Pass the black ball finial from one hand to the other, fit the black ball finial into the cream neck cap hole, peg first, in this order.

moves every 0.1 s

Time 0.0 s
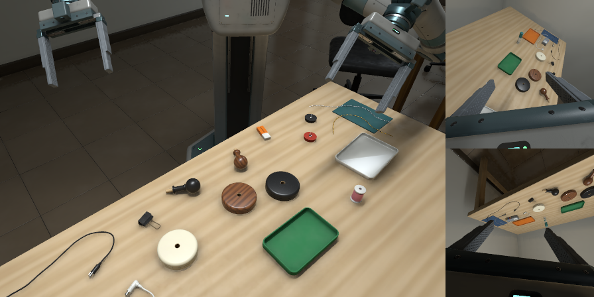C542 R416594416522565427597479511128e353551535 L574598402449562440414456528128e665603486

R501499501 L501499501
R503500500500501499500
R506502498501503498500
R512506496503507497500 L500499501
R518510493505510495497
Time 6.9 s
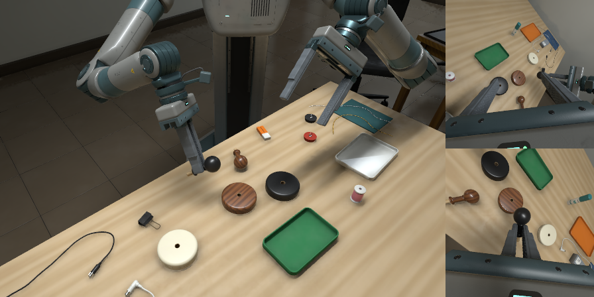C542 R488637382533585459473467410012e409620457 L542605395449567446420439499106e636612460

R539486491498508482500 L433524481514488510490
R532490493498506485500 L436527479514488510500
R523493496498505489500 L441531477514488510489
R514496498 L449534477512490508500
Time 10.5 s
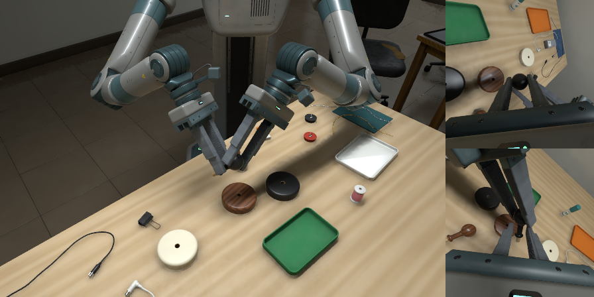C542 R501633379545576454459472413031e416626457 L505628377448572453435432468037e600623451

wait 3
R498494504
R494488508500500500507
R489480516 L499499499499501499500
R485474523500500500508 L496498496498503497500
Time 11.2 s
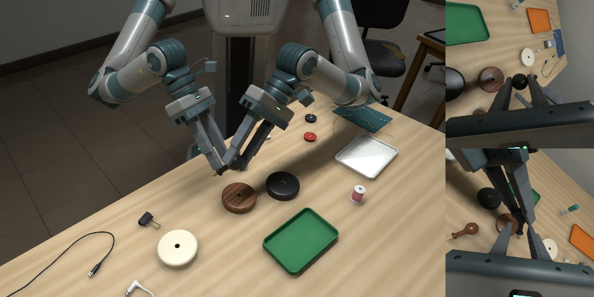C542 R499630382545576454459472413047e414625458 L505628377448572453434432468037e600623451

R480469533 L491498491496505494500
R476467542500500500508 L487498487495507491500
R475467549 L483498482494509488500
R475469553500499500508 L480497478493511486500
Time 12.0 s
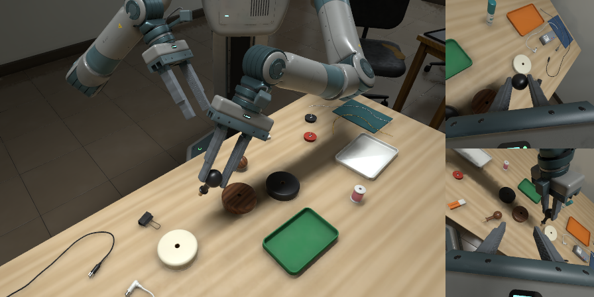C542 R485613408546576453459472413069e398619465 L492628363460579453412452495037e586607440

R495494517 L475499471490515482500
L474499471490515481500
L474500471490514482500
L475501471490514482500
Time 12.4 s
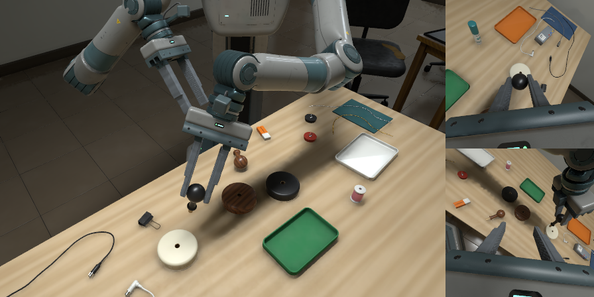C542 R484612411546576454459472413069e396618466 L485628354468581452405470511037e572596436

L476504472491514482500
L477506473491513483500
L480512477493510487500
L483517481495506492500
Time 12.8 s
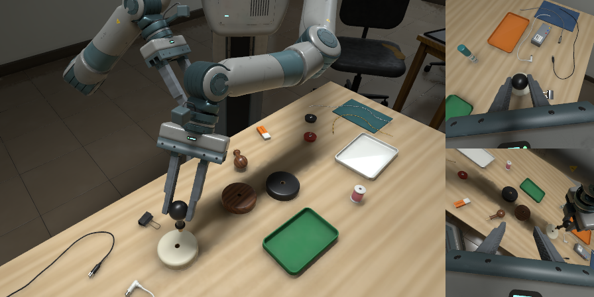C542 R484612411546576454459472413069e396618466 L476632344477582448405491528037e557587436

L489520488
L494519494
L498513498
L500507501
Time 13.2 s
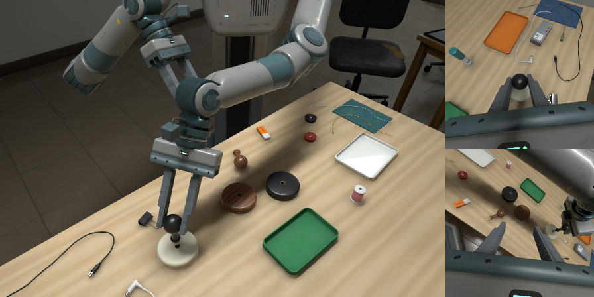C542 R484612411546576454459472413069e396618466 L474638341478582447405493530037e549586438

hold
R501499501
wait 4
R502499502 L501498502
hold
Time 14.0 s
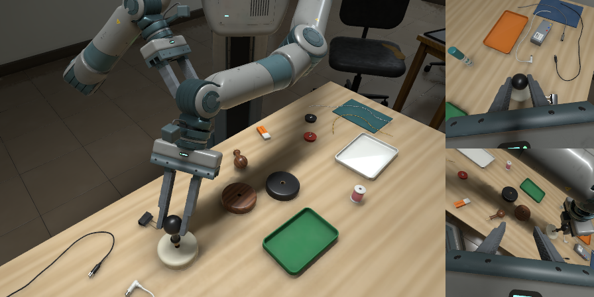C542 R484612411546576454459472413069e396618466 L473638341478582447405493530037e549587438

hold
L502498502
hold
hold
hold
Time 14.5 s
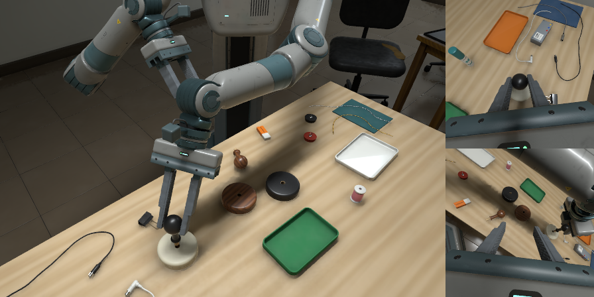C542 R484612411546576454459472413069e396618466 L474638341478582447405493530037e549587438

L501500502
L501502502
L501504503
L501505503
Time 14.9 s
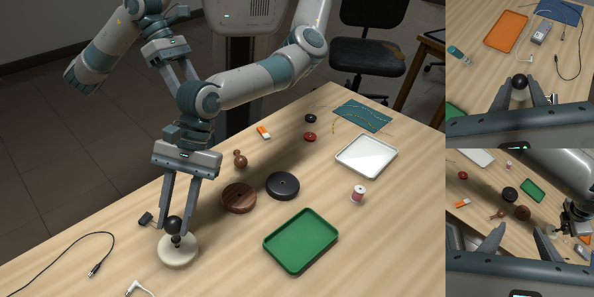C542 R484612411546576454459472413069e396618466 L474639342478582447405493530037e549587438

L501505502
L502505502
L501505502
L501506502
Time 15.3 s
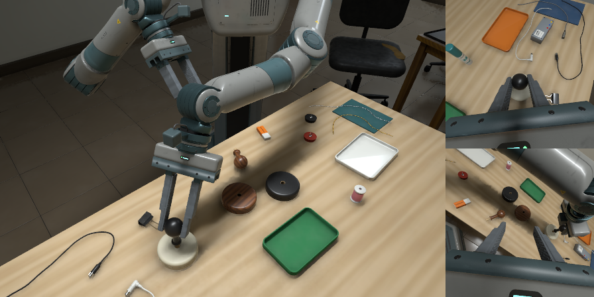C542 R484612411546576454459472413069e396618466 L474641342478582447405493530037e549588438

L501506502
L501506501
L501505501
L501505502
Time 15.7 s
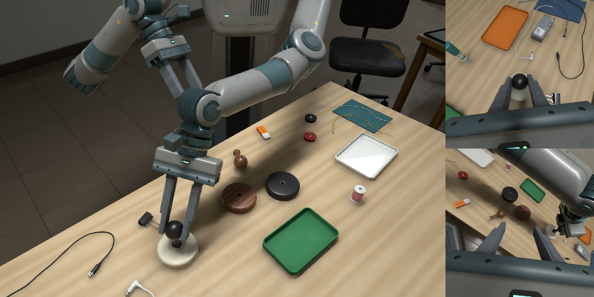C542 R484612411546576454459472413069e396618466 L474644342478582447405493530037e549589438

L501505502
L502505502
L502505501
L502505501
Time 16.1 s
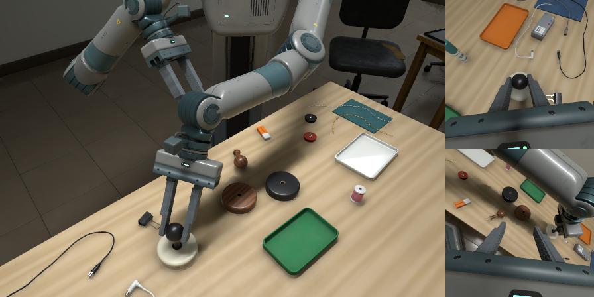C542 R484612411546576454459472413069e396618466 L474645342478582447405493530037e549590439

L502505502
hold
L501499501
hold
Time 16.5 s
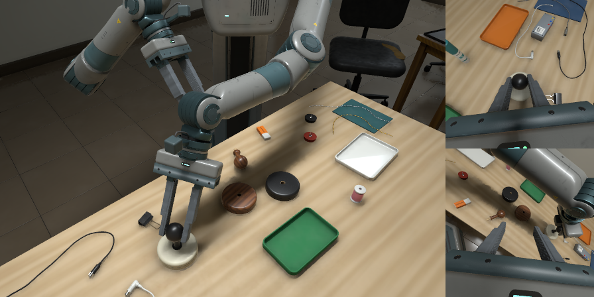C542 R484612411546576454459472413069e396618466 L474645342478582447405493530037e549591439

hold
hold
hold
hold
L502499502500500500520
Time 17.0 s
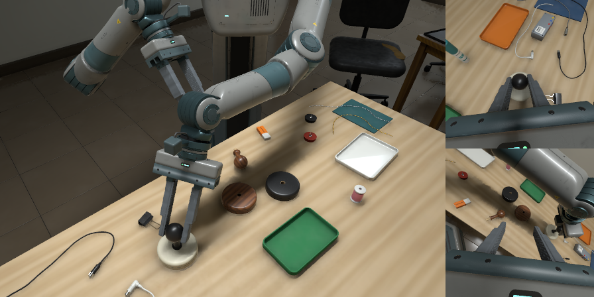C542 R484612411546576454459472413069e396618466 L474645342478582447405493530037e548590439

hold
hold
hold
L502497503500500500505
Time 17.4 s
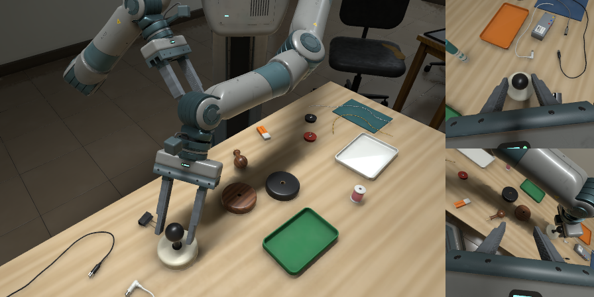C542 R484612411546576454459472413069e396618466 L474646342478582447405493530063e549590439

L503492505
L504486509500500500505
L507476515
L509467520
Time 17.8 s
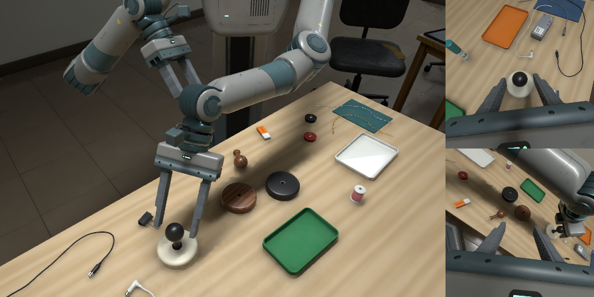C542 R484612411546576454459472413069e396618466 L475641345478582447405494530067e552590438

L512457525
L512452527
L511452527
L510458523500500500503
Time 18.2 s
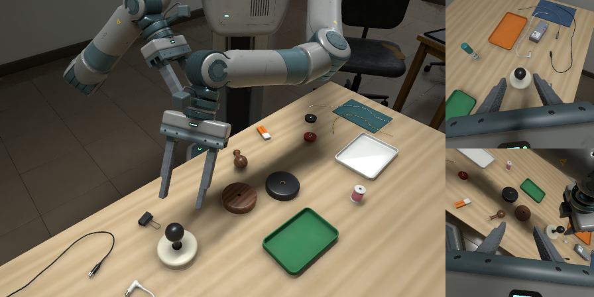C542 R484612411546576454459472413069e396618466 L478627352478582447405494530069e562588435

L508467518
L505476513
L504485508
hold
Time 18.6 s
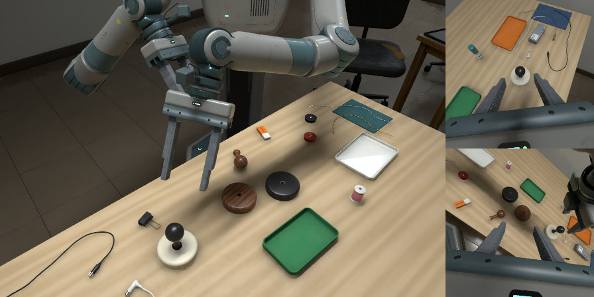C542 R484612411546576454459472413069e396618466 L480620356478582447405494530070e566585434

hold
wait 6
L500499501
hold
hold
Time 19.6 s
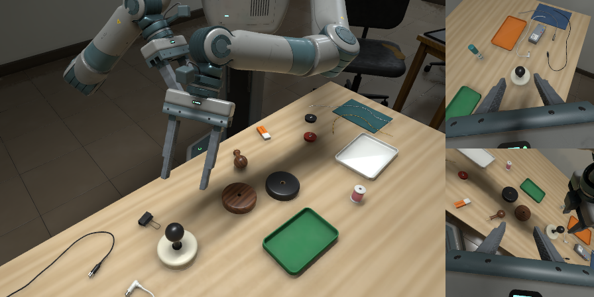C542 R484612411546576454459472413069e396618466 L480619356478582447405494530070e566585434

hold
hold
hold
hold
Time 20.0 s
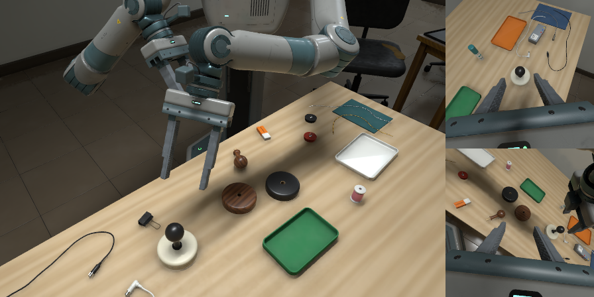C542 R484612411546576454459472413069e396618466 L480619356478582447405494530070e566585434

hold
hold
hold
hold
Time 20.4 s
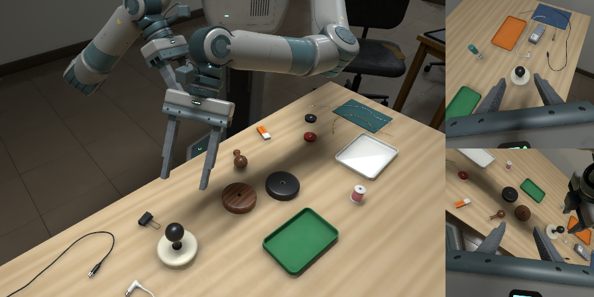C542 R484612411546576454459472413069e396618466 L480619356478582447405494530070e566585434

done
